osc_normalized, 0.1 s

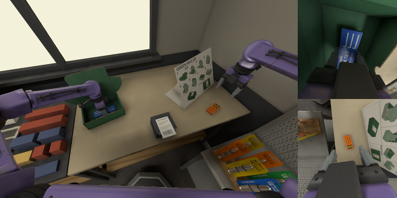R 541 -396 1019, 0 2 -100, 85 53 1, 73. L 517 309 833, 1 0 -100, -87 -49 -1, 49. Base. Head 2 50. Camera 127 2 1424, 65 2 -76, 3 -100 0

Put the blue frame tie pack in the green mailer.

[0.028, -0.042, -0.126, -0.006, 0.005, 0.026, -0.55, -0.001, -0.001, -0.002, 0.000, 0.000, 0.000, 0.16, 0.000, 0.000, 0.000, 0.000, 0.000]
